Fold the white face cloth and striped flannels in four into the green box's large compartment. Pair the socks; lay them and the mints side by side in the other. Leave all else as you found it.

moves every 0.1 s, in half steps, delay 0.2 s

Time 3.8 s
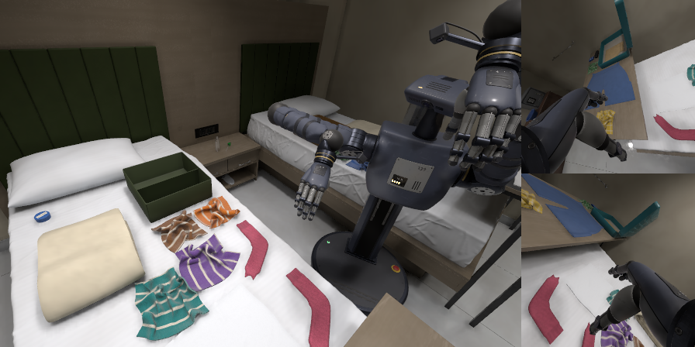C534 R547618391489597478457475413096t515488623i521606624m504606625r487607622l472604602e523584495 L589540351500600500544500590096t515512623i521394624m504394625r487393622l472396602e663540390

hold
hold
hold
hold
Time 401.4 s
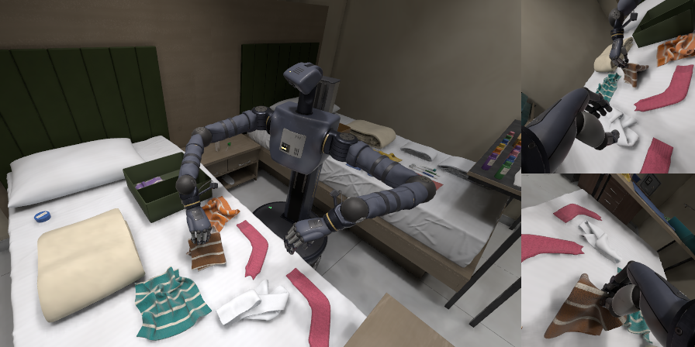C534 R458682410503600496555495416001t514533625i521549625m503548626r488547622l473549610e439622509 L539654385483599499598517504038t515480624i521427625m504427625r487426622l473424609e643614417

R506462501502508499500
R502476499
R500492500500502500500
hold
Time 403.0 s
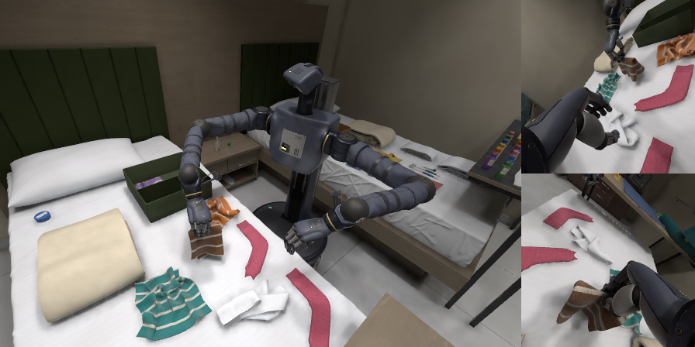C534 R459671410502600497547496412001t514533625i521549625m503548626r488547622l473549610e437615510 L539654385483599499598517504038t515480624i521427625m504427625r487426622l473424609e643614417

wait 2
R494482516500510500500 L493488507
R487464534500518500500 L488476514500498503500
R484456540497520500500 L485470520
R487458541499520498500 L487470519
R486458539500522500500 L485474518501498502500
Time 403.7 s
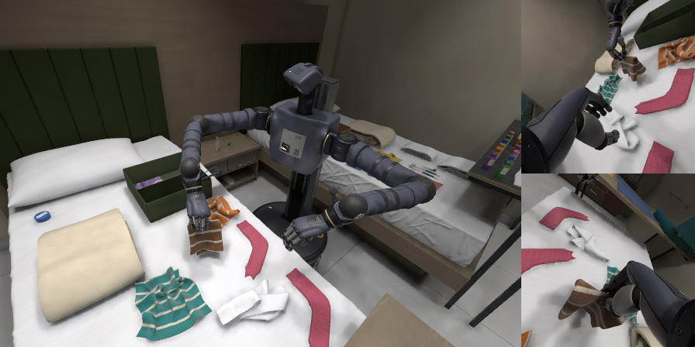C534 R458667414502600497541496409001t514533624i521549625m503548626r488547622l473549610e435612515 L538651386482598499598518504038t515480624i521427625m504427625r487426622l473424609e643614417

R485458538500522500500e487454544 L485474518
R486458539500522500500e488462542 L485472518500498503500
R486458539500520500500e490468544 L484470519
R486458539500520500500e492466545 L484472519498498501500
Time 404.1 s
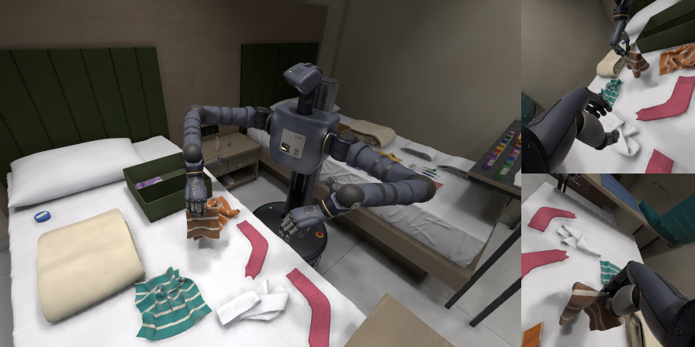C534 R454657423501600495524495403001t513533624i521549625m503548626r488547622l473549610e431603525 L535644390481598499598519506038t515480624i521427625m504427625r487426622l473424609e642613416

R484462540502522499500 L484474519
R478470552502520499500 L476476529501498502500
R471480567502520499500 L465476537501498502500
R469486574502520499500 L458476544500498503500e476482487
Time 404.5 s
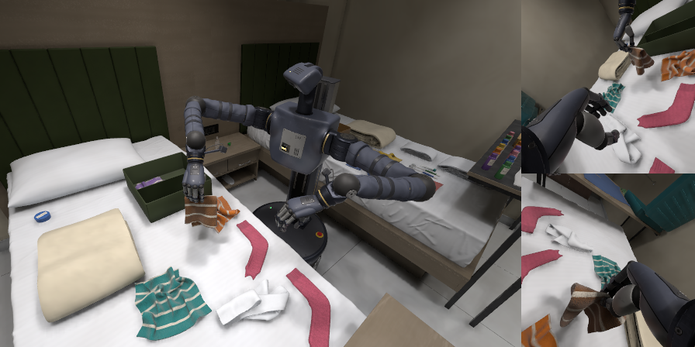C534 R451649432501600495508495400001t513533624i521549625m503548626r488547622l473549610e429596535 L531639395480598498598520507038t515480624i521427625m504427625r487426622l473424609e640611415

R468486572502520499500 L458476544
R469484571503518500500 L460476543
R469484571503518500500 L461478542500498500500
R469484571503520500500 L460478543500496503500
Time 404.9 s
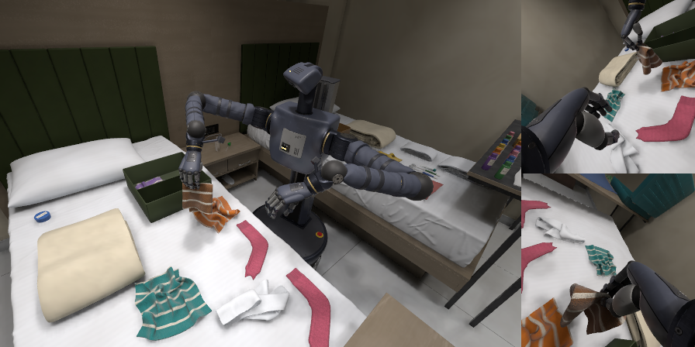C534 R444645448501600495493495400001t512533624i521549625m503549626r488547622l473549610e427595551 L522633404479598498597521508038t515480624i521427625m504427625r487426622l473424609e635608413

R470486572503520500500e508500570 L460476543
R470484572502520499500 L460476543
R470484572502520499500 L461478542500498500500
R469486571503518500500 L460478543500498503500
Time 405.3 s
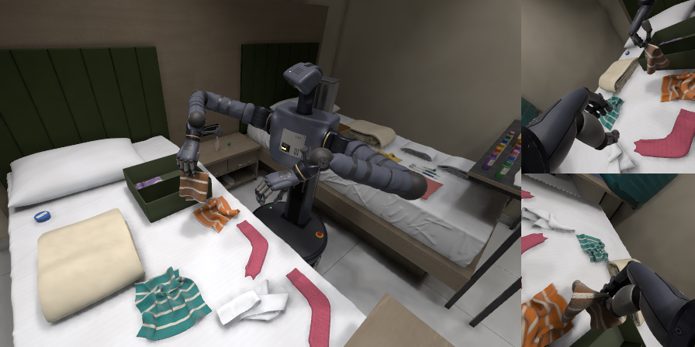C534 R437642464500600496479496402001t512533624i521549625m503549626r488547622l473549610e427596566 L513628413478597497597523510038t515480624i521427625m504427625r487426622l473424609e627605409

R469486571503518500500 L460478543500498503500e457474491
R469484571502520499500 L461476542
R469486571502520499500 L460476543500498500500
R468494572503518500500 L455482547501498502500
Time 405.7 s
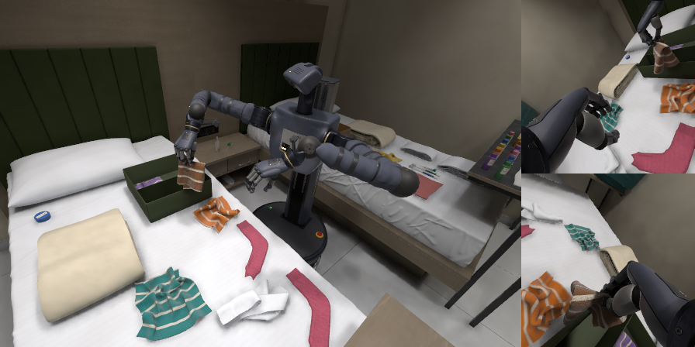C534 R431639479499600497465497407001t511533624i521548625m503549626r488547622l473549610e430601581 L504624423477597497597524511038t515480624i521427625m504427625r487426622l473424609e617600407

R465502571503516500500 L451486549500498503500
R464504570502516499500 L450486550
R465504569502516499500 L448486551500498500500e430470505
R465504569502518499500 L448488551500498500500e431468510
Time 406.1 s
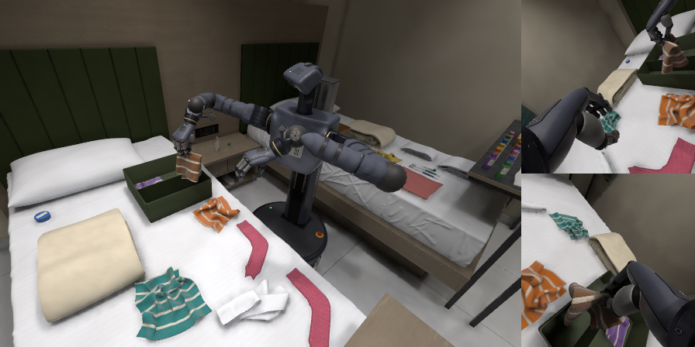C534 R423638495499600498452498412001t511533624i521548625m503549627r488547622l473549610e436607595 L494620433476597497596524513038t515480624i521427625m504427625r487426622l473424609e604595405

R464504570502518499500 L448488551
R464506570503516500500 L450488550501498502500
R464506570503516500500 L450486550500496503500
R464504570502516499500e531534530 L450486550
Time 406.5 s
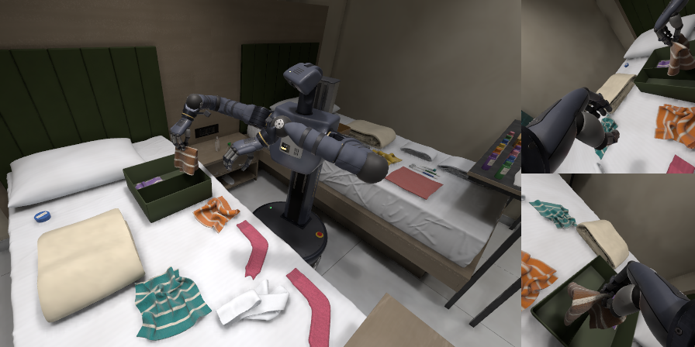C534 R415639510500600499441499419000t510533624i521548625m503549627r488547622l473549610e442615605 L483617444476597496596524514038t515480624i521427625m504427625r487426622l473424609e589589407

R466504570502516499500t510543478 L451486552
R465504569500516500500 L450488550500498500500
R465506569501518502500 L450488550
R464504570503518500500 L448486551498498501500e439476538
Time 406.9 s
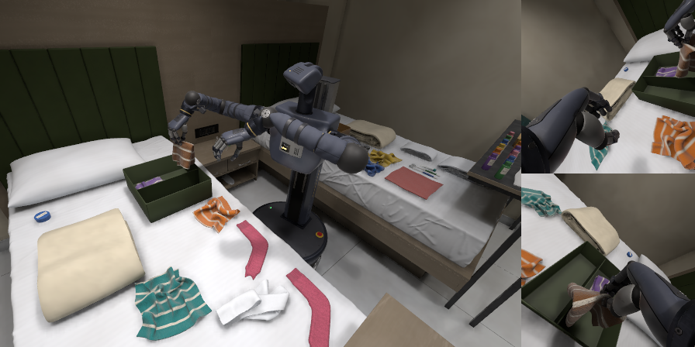C534 R408640526500600499432500427000t510533624i521548625m503549627r488547622l473549610e449622612 L472614455475597496596525515038t515480624i521427625m504427625r487426622l473424609e574584412

R467506565502516499500 L451486549500498503500e444478539
R480518541 L464492535
R496532515 L478498521
R503538500 L485500513
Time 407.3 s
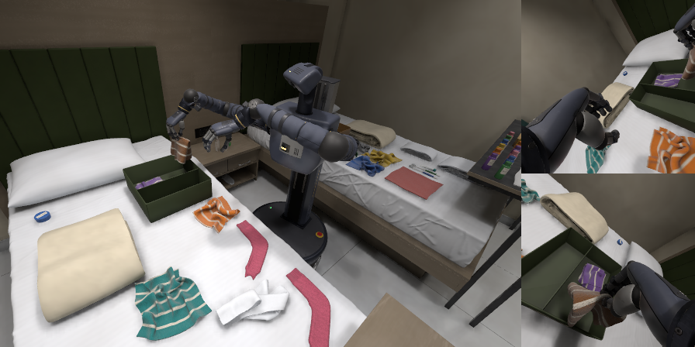C534 R401641539500600500424500435000t510534624i521548625m503550627r488548622l473549610e456628617 L462612465475597495595525517038t515480624i521427625m504427625r487426622l473424609e560580420

R502540499 L483500514
R501542502e516514508 L482500515
R501540502 L482500515
R503538500 L483500514
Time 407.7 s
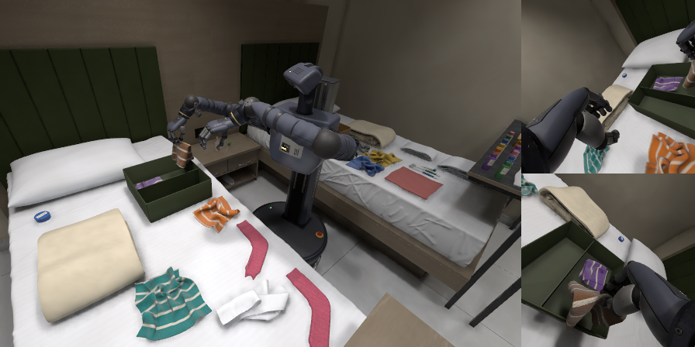C534 R400649541500600500424500435000t510534624i521548625m503550627r488548622l473549610e459629619 L458611469475597495595526517038t515480624i521427625m504427625r487426622l473424609e555580423

R504538502 L485500513
R501538502 L483500514
R501540502 L482500515
R501540502e511510505 L483500514
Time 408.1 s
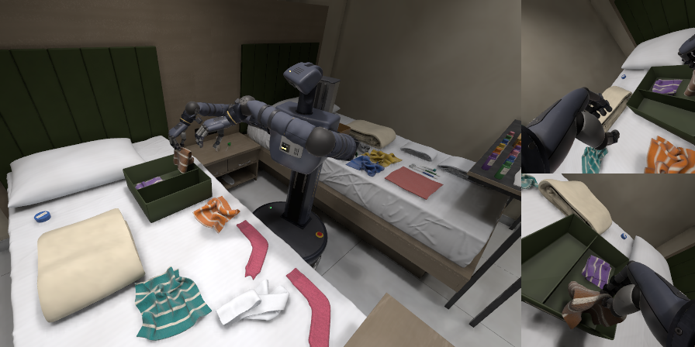C534 R401659541500600500424500435000t510534624i521548625m503550627r488548622l473549610e462631621 L453612473475597495595526517038t515480624i521427625m504427625r487426622l473424609e551579426

R503536500e510512503 L486500515
R500520500 L491500509
R500506500
hold
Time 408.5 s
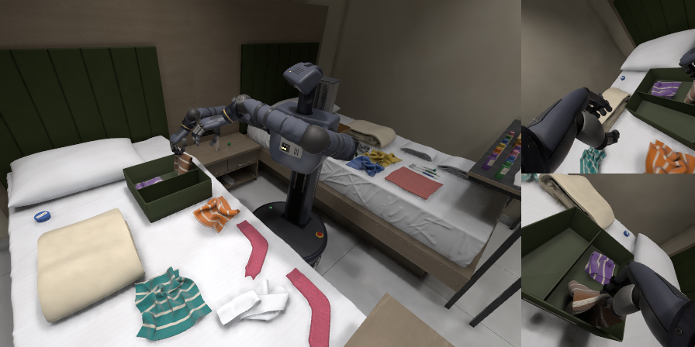C534 R401667541500600500424500435000t510534624i521548625m503550627r488548622l473549610e464633622 L450612476475597495595526517038t515480624i521427625m504427625r487426622l473424609e547579429

hold
hold
hold
hold
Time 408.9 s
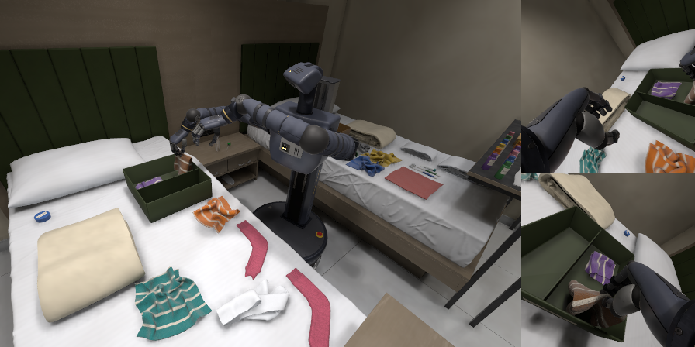C534 R401667541500600500424500435000t510534624i521548625m503550627r488548622l473549610e464633622 L450612476475597495595526517038t515480624i521427625m504427625r487426622l473424609e547579429

hold
hold
hold
R504510502502502499500
R506522505502502496500
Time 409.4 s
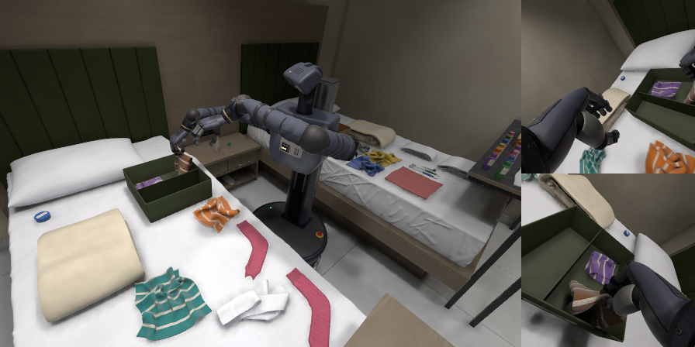C534 R401667541500600500424500435000t510534624i521548625m503550627r488548622l473549610e465633622 L450612476475597495595526517038t515480624i521427625m504427625r487426622l473424609e547579429

R506526505504500495500
R506524505504500495500
R508524504504500495500
R506524505505500497500
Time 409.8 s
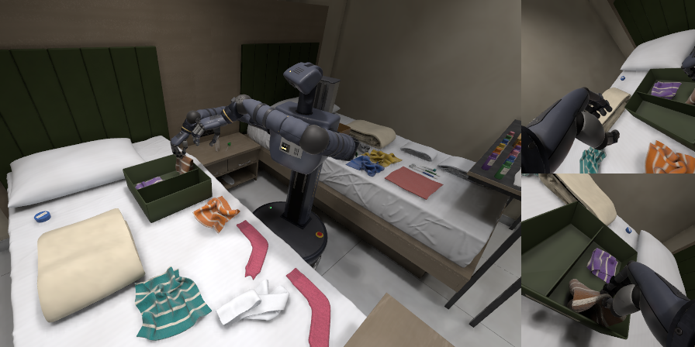C534 R402671542503600502424503436000t510534624i521548625m503550627r488548622l473549610e465633622 L450612476475597495595526517038t515480624i521427625m504427625r487426622l473424609e547579429

R501522502
R498520497500500500500e499506498
R497520495
R495518496
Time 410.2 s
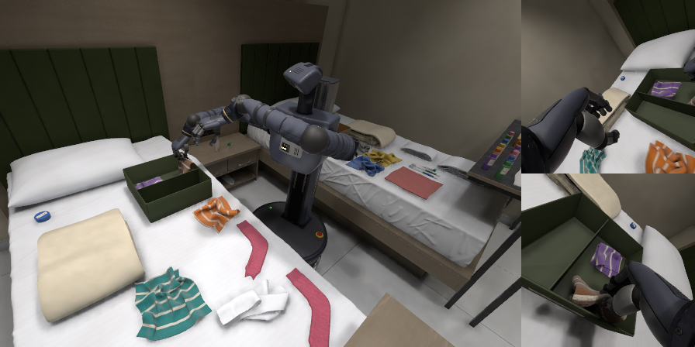C534 R403676543505600505424507436000t510534624i521548625m503550627r488548622l473549610e465632622 L450612476474597495595526517038t515480624i521427625m504427625r487426622l473424609e547579429

R496518498498500501500
R497520495
R493520493498500504500
R488520489498500504500
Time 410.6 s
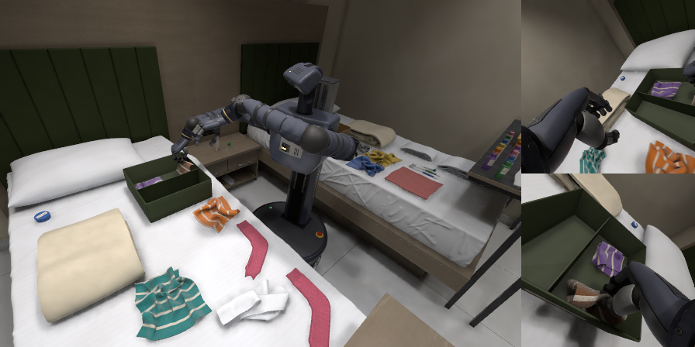C534 R402681542505600504424506436000t510534624i521548625m503550627r488548622l473549610e464632622 L450612476474597495595526517038t515480624i521427625m504427625r487426622l473424609e547580429

R486520488498500504500
R485520486497500502500
R486518488495500503500
R486518488496502505500
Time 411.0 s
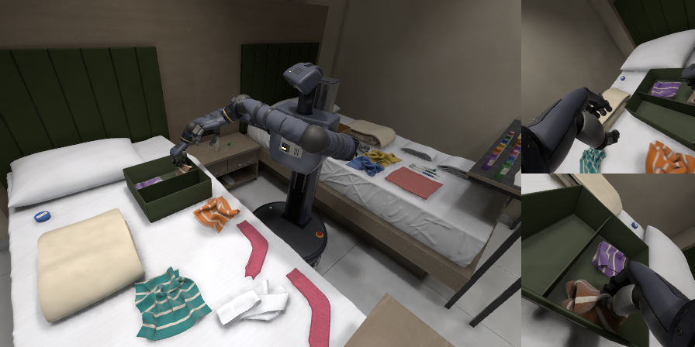C534 R400685540503600502424503435000t510534624i521548625m503550627r488548622l473549610e462631621 L450612476474597495595526517038t515480624i521427625m504427625r487426622l473424609e547580429

R486518488e485488493
R484514487498500504500e480482489
R484514487e481480491
R484514487497500502500e480480489
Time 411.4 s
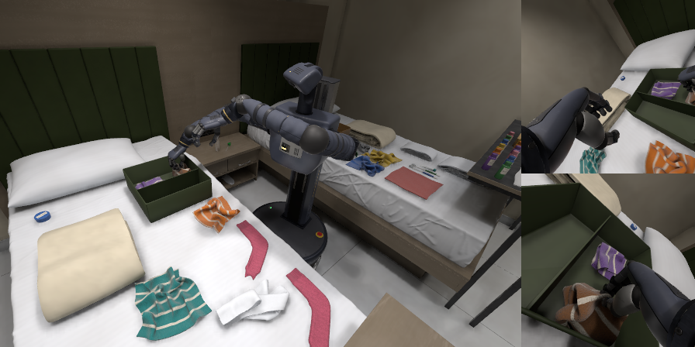C534 R396689537500600500423500436000t510534624i521548625m503550627r488548622l473549610e459630619 L450612476474597495595526517038t515480624i521427625m504427625r487426622l473424609e547579429

R484514487e479480488
R485514486498500504500e478480486
R485512486498500504500 L500498500
R485512486498500504500
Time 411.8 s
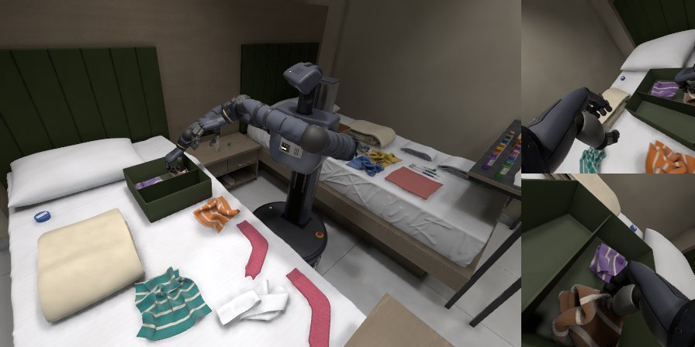C534 R393692535499600498424498435000t510534624i521548625m503550627r488548622l473549610e455626616 L450612476475597495595526517038t515480624i521427625m504427625r487426622l473424609e547580429

R485512489498500504500
R486512488498500504500e481482484
R486512488497502502500e481480484
R486512488495500503500e484488484
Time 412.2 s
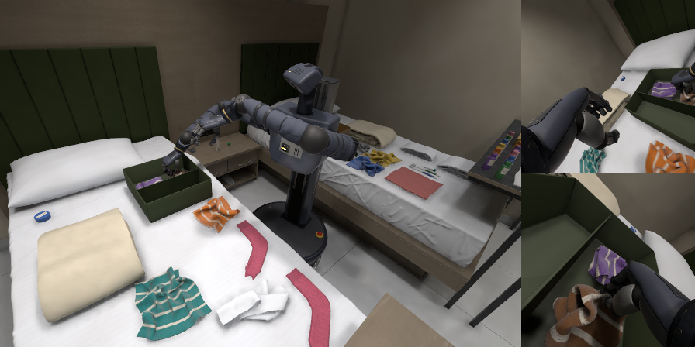C534 R389696531496600497424494435000t510534624i521548625m503550627r488548622l473549610e450623613 L449611476474597495595526517038t515480624i521427625m504427625r487426622l473424609e547580429

R488512489496500505500e484490484
R488510489
R493506493498500501500
R496502498498500501500
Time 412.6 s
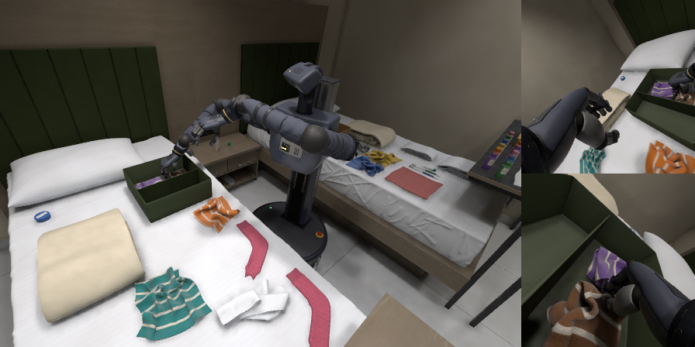C534 R386698529494600494424491436000t509534624i521548625m503550627r488548622l473549610e446619609 L450612476475597495595526517038t515480624i521427625m504427625r487426622l473424609e547579429

hold
hold
R502498499
hold
